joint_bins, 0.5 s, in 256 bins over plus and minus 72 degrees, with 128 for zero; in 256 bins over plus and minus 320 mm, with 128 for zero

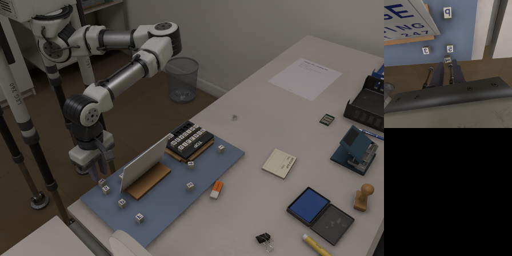R joints -31 97 92 121 -95 -85 -93, 604 -206 815, 0 0 -100, 6 -100 0, 21. Torso joints 545. Camera 1153 -535 1494, -44 62 -65, 81 58 1

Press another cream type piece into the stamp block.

128 124 133 128 134 130 127 49 128
